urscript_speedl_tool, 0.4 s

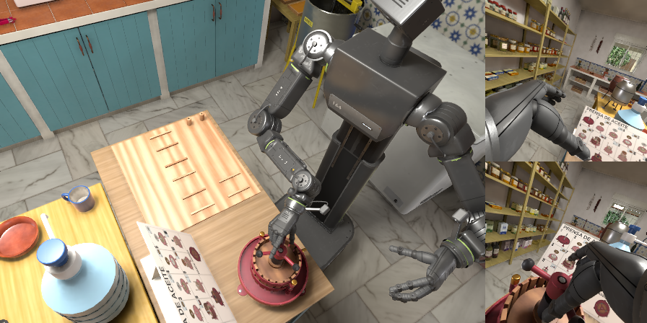R 176 931 360, -2 86 -51, -72 -37 -59, 61, tips 12 -11 103, 13 88 104, 5 36 62, -8 34 55, -18 34 49. L 366 683 225, -85 49 20, 29 12 95, 81, tips 13 10 103, 18 -89 104, 3 -89 105, -11 -90 102, -24 -88 86. Base. Camera 1960, 5 81 58, 100 -6 0

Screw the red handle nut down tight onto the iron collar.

speedl(in_tool([0.021, 0.012, 0.010, 0.00, 0.00, -0.01]), a=5) # right
rq_move(63) # right
set_thumb([0.000, 0.000, 0.000]) # right
set_index([0.000, 0.000, 0.000]) # right
set_middle([0.000, 0.000, 0.000]) # right
set_ring([0.000, 0.000, 0.000]) # right
set_little([0.002, -0.003, 0.003]) # right
speedl(in_tool([0.000, 0.000, 0.000, 0.00, 0.00, 0.00]), a=5) # left
rq_move(0) # left
set_thumb([0.000, 0.000, 0.000]) # left
set_index([0.000, 0.000, 0.000]) # left
set_middle([0.000, 0.000, 0.000]) # left
set_ring([0.000, 0.000, 0.000]) # left
set_little([0.000, 0.000, 0.000]) # left
set_base([0.000, 0.000, 0.000])
